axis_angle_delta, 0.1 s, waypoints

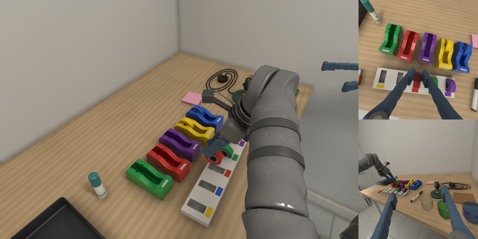R 427 8 181, 34 94 -7, 94 -34 -2, 124. L 330 489 107, 33 30 -90, 67 -74 0, 17. Camera -24 672 562, 72 -20 -66, -29 -96 -3

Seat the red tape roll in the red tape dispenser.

right position: 0.0 0.0 0.0
left position: 1.6 2.7 1.6; rotation: 0.60 -0.74 -0.30 5.0; gripper: 0.8
